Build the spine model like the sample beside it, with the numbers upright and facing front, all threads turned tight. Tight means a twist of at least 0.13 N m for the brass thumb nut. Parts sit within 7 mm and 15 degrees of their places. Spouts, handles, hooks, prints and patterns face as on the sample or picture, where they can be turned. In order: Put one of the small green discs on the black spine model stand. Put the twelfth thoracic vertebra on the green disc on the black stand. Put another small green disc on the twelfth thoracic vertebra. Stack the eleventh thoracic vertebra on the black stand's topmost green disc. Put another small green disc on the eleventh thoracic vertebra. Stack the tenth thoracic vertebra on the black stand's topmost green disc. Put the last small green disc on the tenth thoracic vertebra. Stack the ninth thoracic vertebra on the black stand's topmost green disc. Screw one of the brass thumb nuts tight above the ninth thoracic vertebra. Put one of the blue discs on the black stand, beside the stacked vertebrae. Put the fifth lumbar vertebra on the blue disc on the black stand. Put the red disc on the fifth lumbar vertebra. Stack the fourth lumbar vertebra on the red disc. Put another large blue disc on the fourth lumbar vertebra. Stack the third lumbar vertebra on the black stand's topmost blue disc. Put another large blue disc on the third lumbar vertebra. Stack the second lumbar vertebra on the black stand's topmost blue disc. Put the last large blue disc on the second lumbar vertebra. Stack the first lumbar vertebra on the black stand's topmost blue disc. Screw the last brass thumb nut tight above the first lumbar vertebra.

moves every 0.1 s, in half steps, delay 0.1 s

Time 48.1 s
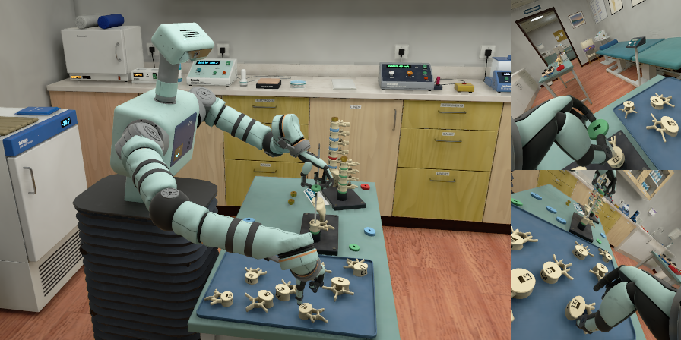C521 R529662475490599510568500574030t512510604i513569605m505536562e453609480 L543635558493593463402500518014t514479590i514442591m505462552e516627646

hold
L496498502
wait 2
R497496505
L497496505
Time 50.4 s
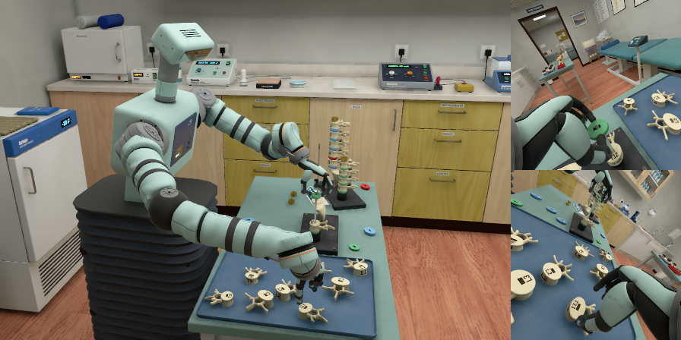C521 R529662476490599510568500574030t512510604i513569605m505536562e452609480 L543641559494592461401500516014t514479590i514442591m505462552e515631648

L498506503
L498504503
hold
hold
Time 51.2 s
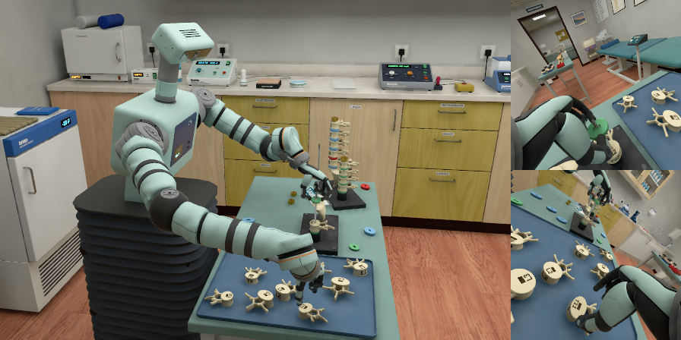C521 R528665476490599510568500574030t512510604i513569605m505536562e453610480 L543646559494592461401500517014t514479590i514442591m505462552e513634649

R496538507 L498560503
R497528505 L499558502
R498516503 L499546502
R496506502 L498530503
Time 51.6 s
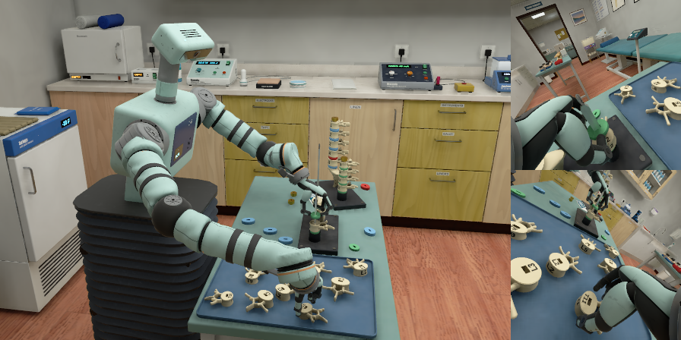C521 R528672477490599510567500574030t512510604i513569605m505536562e454614482 L543658559494592461401500517014t514479590i514442591m505462552e510639651

L498516503t500491497
L498506503
hold
hold
R499496502499500502500t501503500i500497500 L499498502497500501500t500493498i501508497
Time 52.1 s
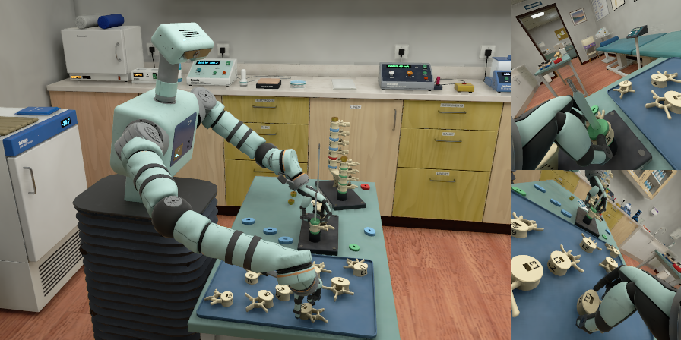C521 R528673477490599510567500574030t512510604i513569605m505536562e454614482 L543661559494592461401500516014t514479590i514442591m505462552e510640652

R499496502501500503500t501505500i500492500 Lt500498499i500503499
Ri500495500 Lt500501500i500499500
Rt500505500i500495500 Lt500502500
Rt500504500i500495500 Li500498500
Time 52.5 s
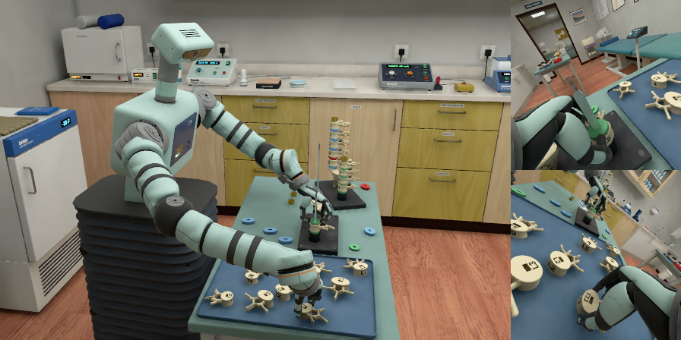C521 R528673477488599510567500574024t513514605i513563606m505536562e454614482 L543661559493591460401500516015t514479590i514441591m505462552e509640652

Rt500499500i500498500 L498494503t500503500i500498500
Rt500506499i500493499 L496484507t499506500i499494500m500500502e506490501
R498494503t501513498i502487497m500500497 L490472513t499507500i499493500m500501505
R498478511498498499500t501519496i502483495 L471470530500504500500i499495500
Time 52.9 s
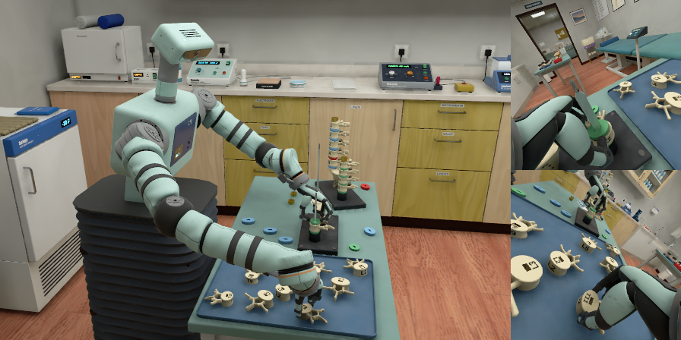C521 R528673476488599510567500574022t513514605i513561606m505536562e454614482 L542659560494591460401500516022t514484590i514437591m505462553e510639653

R502460524499496497500 L450476547499508502500m500500505
R509448556499488497500t501519495i501482495m500500497 L423486548496514502500m500500505
R516442588498482499500i502483496 L403496539495520501500e482526547
R521444607500478500500t501519496m500500497 L393500517495526501500m500501503e484522528
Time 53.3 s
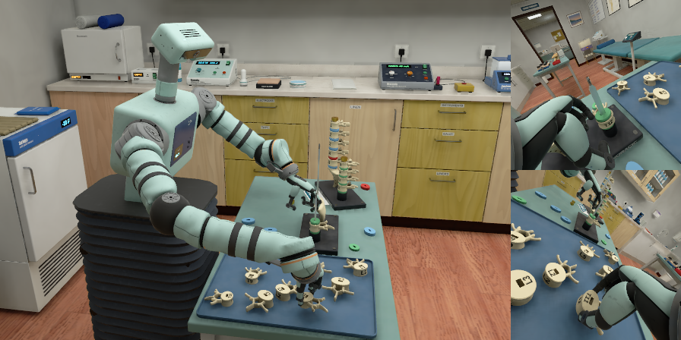C521 R530663488489599508560500580020t513516604i512561605m505537558e453610481 L526655569489590458404501526027t513488590i513434591m505463560e507644663

R522450614502478501500t501518496m500500497 L390500494494530503500e484520504
R522450617502480501500 L392502479495534504500m500500501
R522446614500484500500 L393508473495538504500m500500501
R520442613501486498500i502481495m500501498e545480522 L400522477495542504500
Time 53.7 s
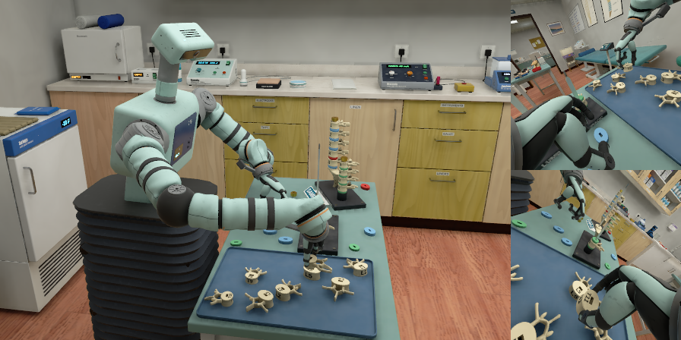C521 R535653510487599506549501587020t513516604i513561605m505537555e460607483 L505656566479589459411500546027t513488590i513434591m505463562e503649662

R520436613503486499500 L414536485495542504500
R519432611502486501500 L435544492496538502500
R518432608500488500500 L459546499498530503500
R517434607501488498500 L478536501499518502500
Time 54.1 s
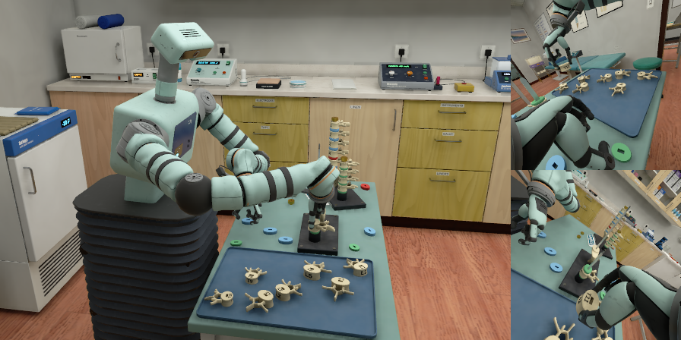C521 R539640534487599505539501592020t513516604i513561605m505538553e471601490 L488665563466587465428500570027t513488590i513434591m505464562e500652664

R513438600501488498500 L491522504499508502500
R510452587500488500500 L496510502
R506468569502490501500
R503490543
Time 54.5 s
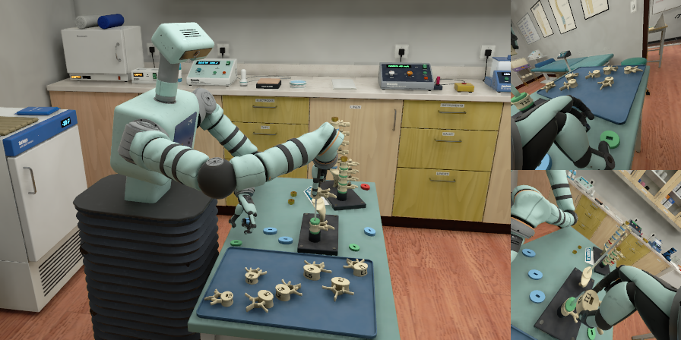C521 R542628555486599504531501595020t513516604i513561605m505538553e480597499 L487670563463587466432500574027t513488590i513434591m505464562e499653666

R501506522501498498500
R499506509
hold
R497498501
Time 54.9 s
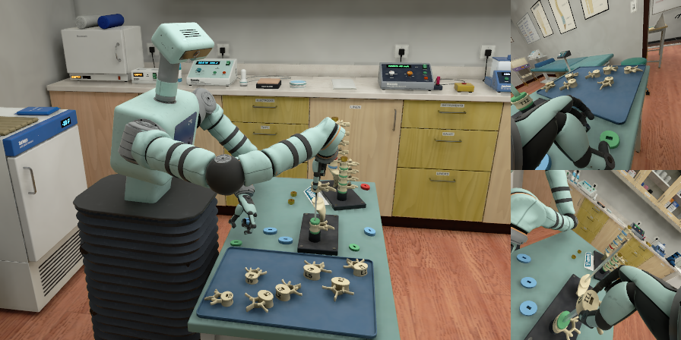C521 R543629559487599504529500596020t513516604i513561605m505538553e482598500 L487670563463586466432500574027t513488590i513434591m505464562e499653666

hold
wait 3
R498498499
hold
R497496501
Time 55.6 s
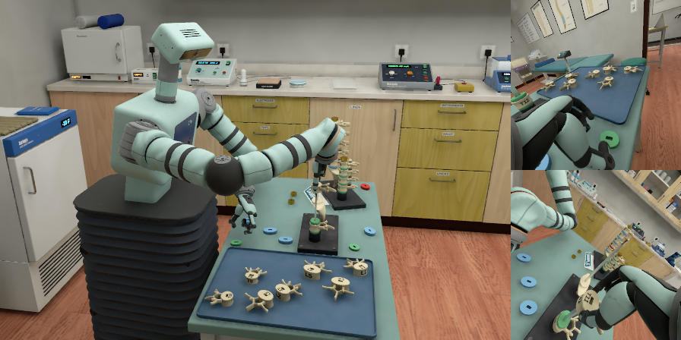C521 R543629559487599504529500596020t513516604i513561605m505538553e481598500 L487670563463586466432500574027t513488590i513434591m505464562e499653666

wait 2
R498498503498498499500
R500500504499494497500
R500504504499494497500
R499508502
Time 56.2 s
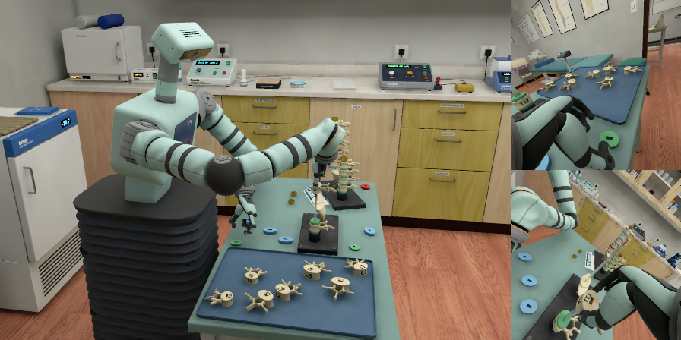C521 R543630559488599503527500596020t513516604i513561605m505538553e482599501 L487670563463586466432500574027t513488590i513434591m505464562e499653666

R497508501
R497506501t503518496i502482495m500500499
R499508502
R499508502
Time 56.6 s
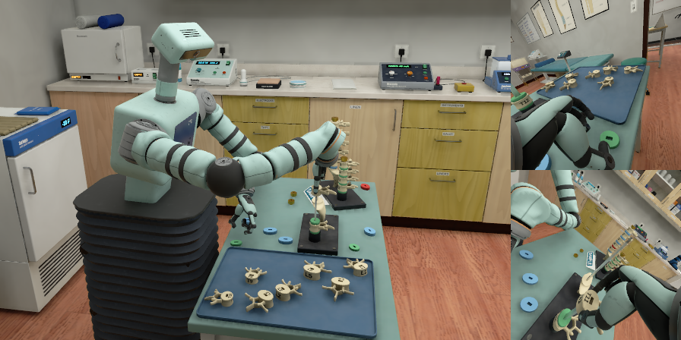C521 R543632559488599503526500597020t513516604i513561605m505538553e482600501 L487670563463586466432500574027t513488590i513434591m505464562e499653666

R498508503
R496508502
R497508501
R497508501
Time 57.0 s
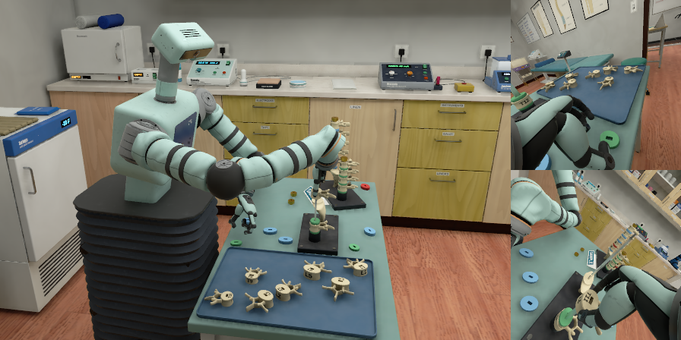C521 R543635559488599503526500597020t515516604i513561605m505538552e482601501 L487670563463586466432500574027t513488590i513434591m505464562e499653666

R497496501t500518496
R499494502
hold
hold
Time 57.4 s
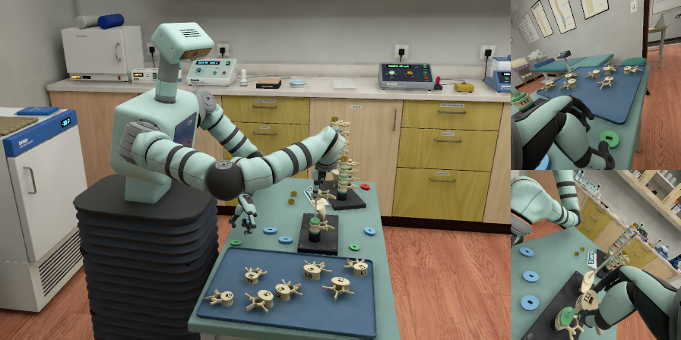C521 R543635559488599503526500597020t514516604i513561605m505538552e482601501 L487670563463586466432500574027t513488590i513434591m505464562e499653666

hold
hold
hold
R499496502500496500500
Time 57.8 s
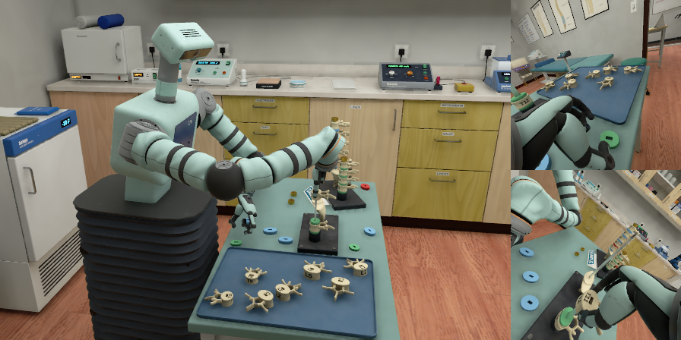C521 R543635559488599503526500597020t514516604i513561605m505538552e482601501 L487670563463586466432500574027t513488590i513434591m505464562e499653666

R502494501501494498500
R502494501501494498500
R499500502
R499504502
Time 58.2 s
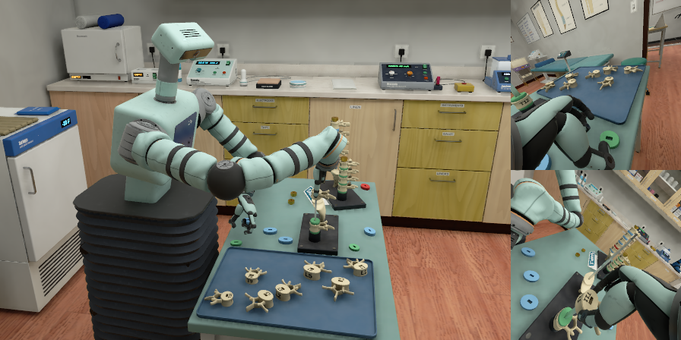C521 R544635559488599503522500597020t514516604i513560605m505538552e482602502 L487670563463586466432500574027t513488590i513434591m505464562e499653666

R500506500t499518496
R500504500
hold
R499500502
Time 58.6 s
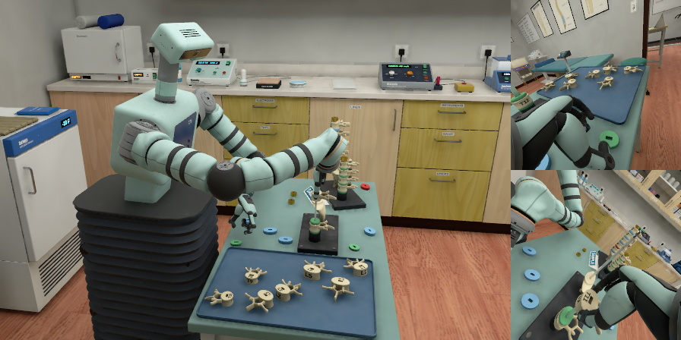C521 R544636559488599503522500597021t514516604i513560605m505538552e482602502 L487670563463586466432500574027t513488590i513434591m505464562e499653666

hold
hold
R497504501 L496502500
R497518501 L493508496
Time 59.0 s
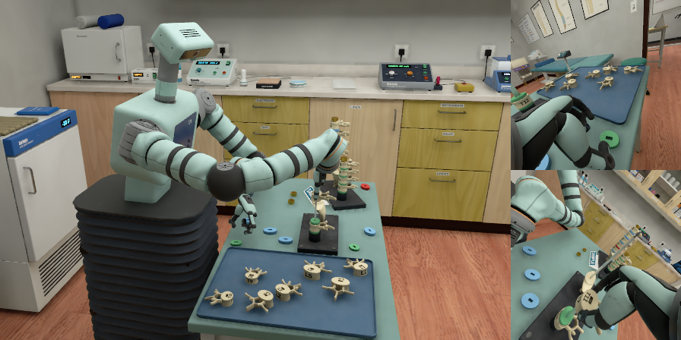C521 R544637559489599503522500597021t514516604i513560605m505538552e482603502 L487670563463587466432500574027t513488590i513434591m505464562e499653666

R497526501499500502500 L490516494
R499528502501500503500 L486524492
R499530502501500503500 L488528493
R499532502501500505500 L493526496
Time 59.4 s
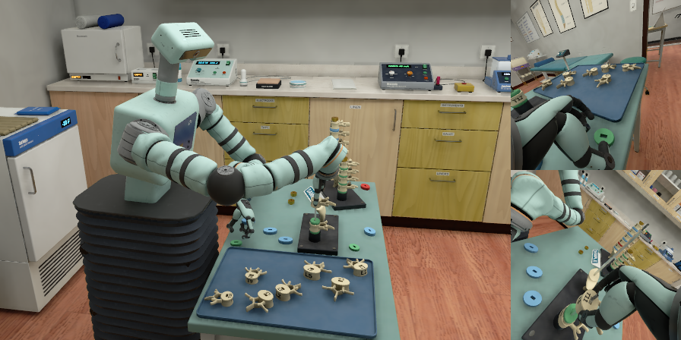C521 R544643559487599503522500598020t514516604i513561605m505538552e482607502 L484674561463586466432500574027t513488590i513434591m505464562e496655665

R502528501502500513500 L497522501
R502522501504500521500 L497514501
R502518501507500525500 L499506502
R502516501505500524500 L499500502
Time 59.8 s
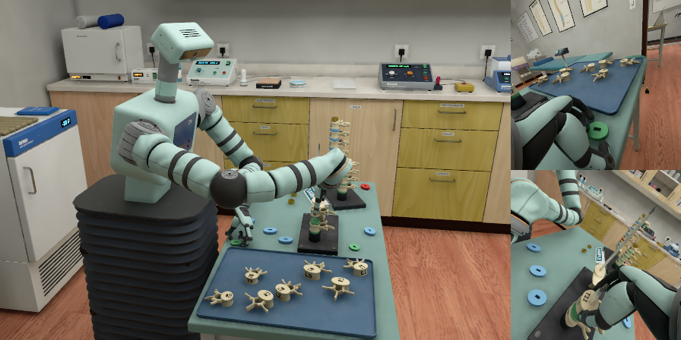C521 R544650559475597506522500597020t513516604i513561605m505538552e485609508 L484679561463587466432500574027t513488590i513434591m505464562e494657665

R502512501503500515500
R500512500
R500510500499500502500
R499504502
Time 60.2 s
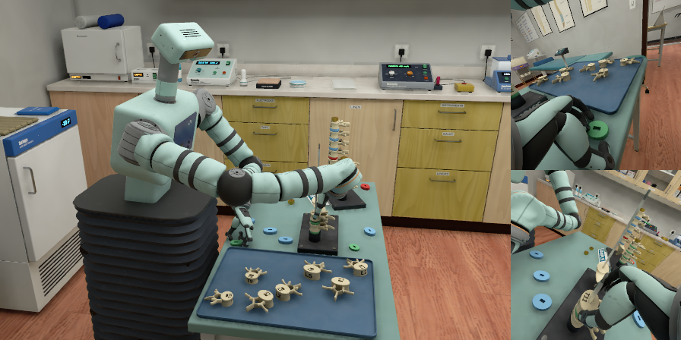C521 R544653559465593508522500597021t514516604i513560605m505538552e487611511 L484679561463587466432500574027t513488590i513434591m505464562e494657665

hold
hold
R499496502500500500500t499513497i501487497 Lt500497500i500503500
R499496502501500503500t499504500i500496500 L499500502499500502500t501492500i501505500
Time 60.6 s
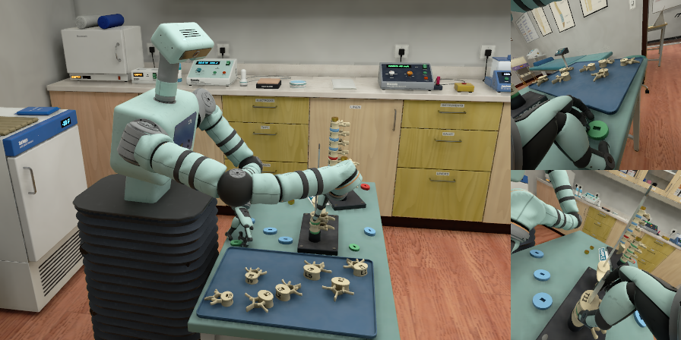C521 R544653559465593508522500597021t514516604i513561605m505538552e487611511 L484679561463586466432500574026t513488590i513434591m505464562e494657665

Rt500499500i500501500 Lt501490500
Rt500499500i500501500 Li501505500
Rt500499500i500502500 Lt500498500i500505500
R498494499501502498500t500498500i500502500 Lt499507500i499500500
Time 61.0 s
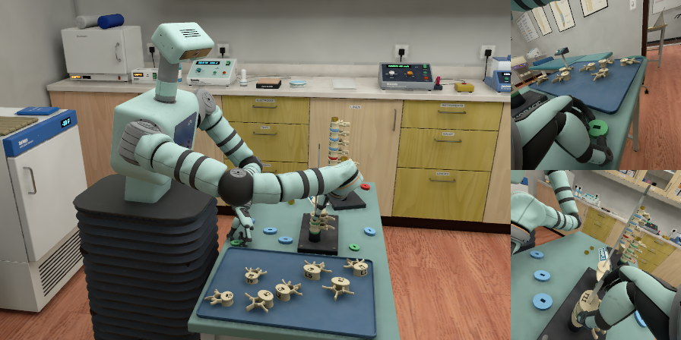C521 R544653559464593508522500597024t514514605i513563605m505538552e487610512 L484679561462586466432500574016t514480591i514439591m505464562e494657666

R499484497499506497500t499496500i500505500m500499502 Lt499503499i500503499m500500499
R501472494499516497500m500500505 L497496501t500497499i501506498m500500497
R506468482498538496500t499498500m500500505 L502480501t500491498i501510497
R508472470499560495500m500500505 L511460504501500498500t500494499i501506499m500500497
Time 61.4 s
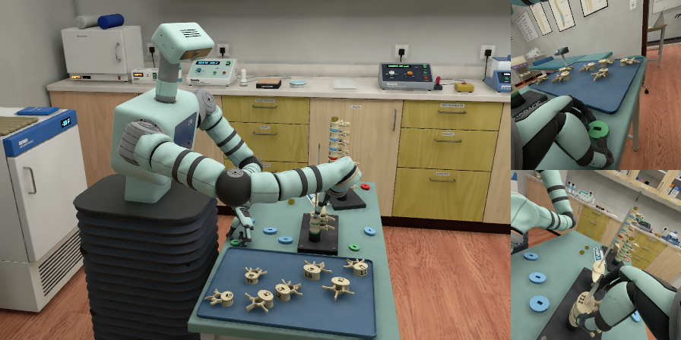C521 R545649557468594513537501593029t513510605i513567605m505537556e484609506 L484678561462586466432500574016t514482590i514442590m505463560e495656665

R503480460497572494500t500501500m500500505 L540444511501494498500t500497500i500504500m500500497
R493490452496576495500e432478426 L568432514500486500500t500497499
R483494446496576495500m500500503 L585430513500476500500m500500497
R471496442496576495500 L589430510499464497500i501505498
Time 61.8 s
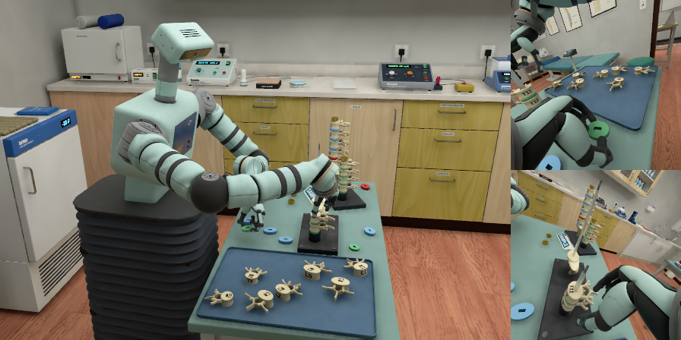C521 R545647547483596524582500558029t513511605i513567605m505537561e469603489 L498665563466586462425499566016t514481591i514442592m505463557e502650666

R457496438497572498500 L584430503501454498500t500496498i501506497m500500497
R445496436497568498500m500500501 L575428495500446500500t500495498i501507497e522474457
R437496433494566499500 L569426489500440500500t500494498i501508497m500500498
R432496435496564500500 L567428488501436498500t500493498i502509497m500499498
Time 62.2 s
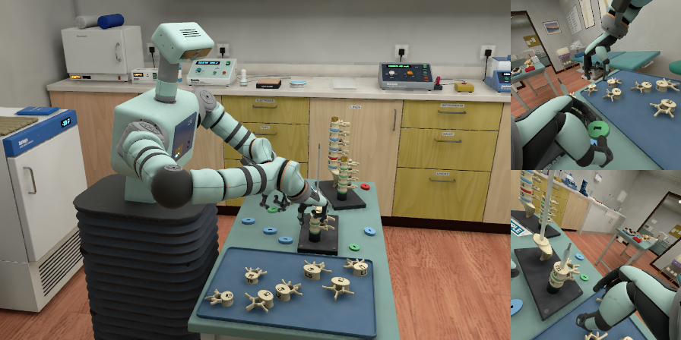C521 R534646532498597526600500507028t513511605i513567605m505537562e450594478 L516649562483586453405499532015t514481591i514442591m505463554e507644658

R427500434495562501500 L565432487501434498500t500492497i502510496
R425500433494558503500 L564436489499432497500e513458422
R424502435494558503500 L565444492499432497500t500490496i501512495e511454425
R423506437491558504500 L564454493499436497500e490470422
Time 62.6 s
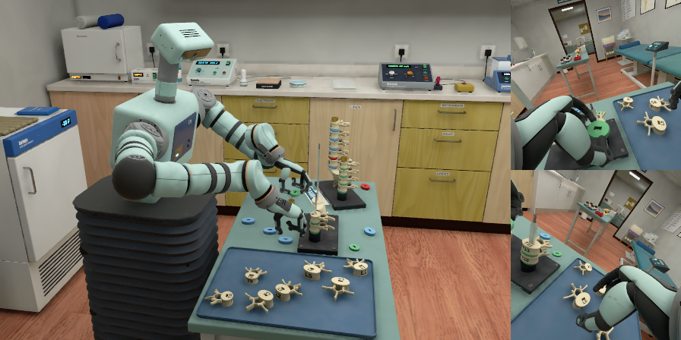C521 R518647517509598520593500462028t513511605i513567605m505537562e433586474 L532636559508587451402499482016t514481591i514442591m505462553e509636641

R421508438490556506500 L556472495501444498500e474486429
R419512441491556508500 L542494499501456498500
R421516445491558511500 L525510501501472498500
R423522446491560511500 L511516502499488497500
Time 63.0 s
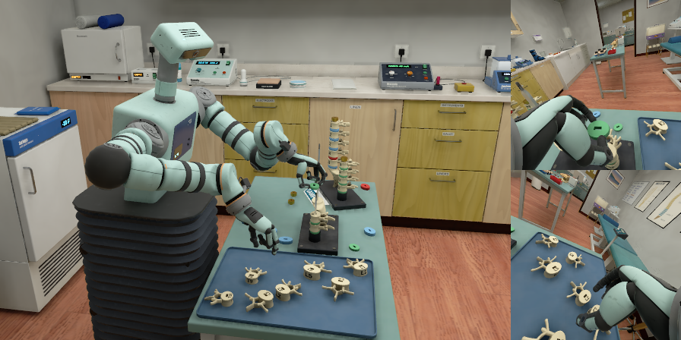C521 R501650503511599510568500427028t513511605i513567605m505537562e423581474 L543634559524587456413499451016t514481591i514442591m505462553e505634630

R425528450490558513500 L503510502499496497500t500491497i502510496
R431532455492556514500 Lt500495498i501507498
R442534464494548515500 Lt500496498i501506498
R456534472495536513500
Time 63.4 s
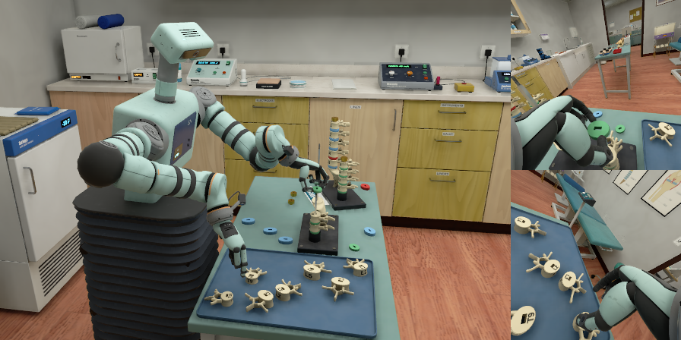C521 R486658492504600502533500406028t513511605i513567605m505537562e421581474 L544635559525587457414500450016t514481591i514442592m505462553e505635630

R472528484498522508500
R486520492500512504500
R494510499
hold
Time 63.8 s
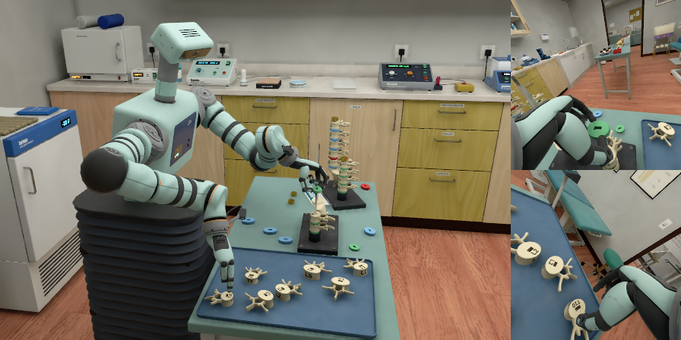C521 R482663489501600501522501402028t513511605i513567605m505537562e423584473 L544635558525587457414500450016t515481591i514442592m505462553e505635630

hold
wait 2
L496496502500502500500
L497498505500516500500
L497502505500526500500
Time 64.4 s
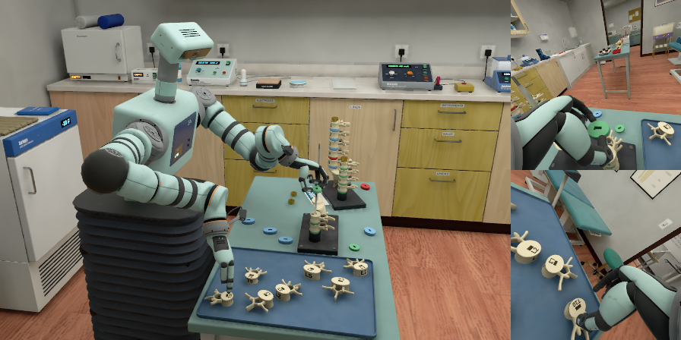C521 R482663489500600501522501403028t513511605i513567605m505537562e423584473 L543636559522587455410500457016t515481591i514442592m505462553e506634632

L499506506500520500500t499495498i501507498
L500506504
L499506502t499496498
L497508501
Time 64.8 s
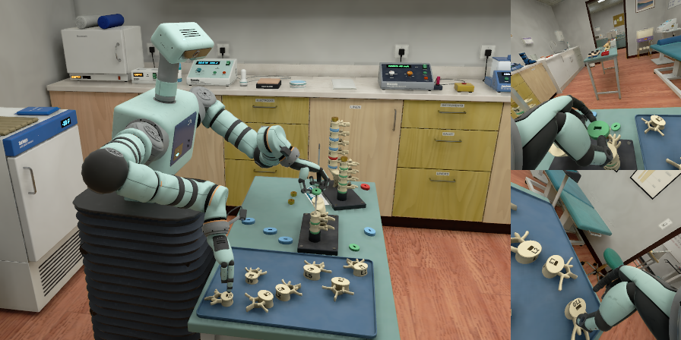C521 R482663489500600501522501403028t513511605i513567605m505537562e423584473 L543638559519587454407500462016t514481591i514442592m505462553e509634636

L496508502
L498508503
L498508503499500502500e506496506
L498508503
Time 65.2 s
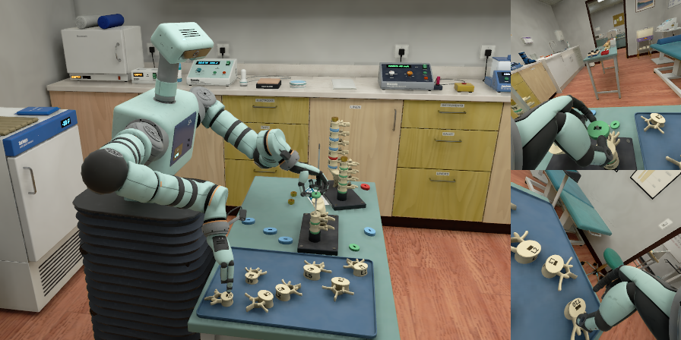C521 R482663489500600501522500403028t513511605i513567605m505537562e423584473 L543641559518587454407500462016t514481591i514442592m505462553e509635638

L498508503
L498506503
L499502502
hold
